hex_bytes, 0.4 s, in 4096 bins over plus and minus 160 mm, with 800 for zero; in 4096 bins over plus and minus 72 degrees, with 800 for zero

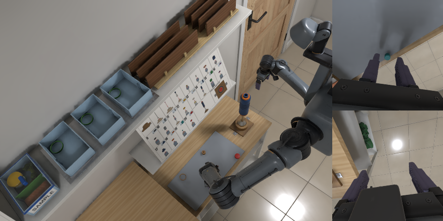R 386 1571 1103, 0 100 0, 68 0 73, 94. L 7 1643 453, 0 100 0, 100 0 4, 37. Base. Camera 1694, -14 85 51, 99 16 0

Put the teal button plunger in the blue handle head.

8008008008008008000008028008EC8028108019BC800800800
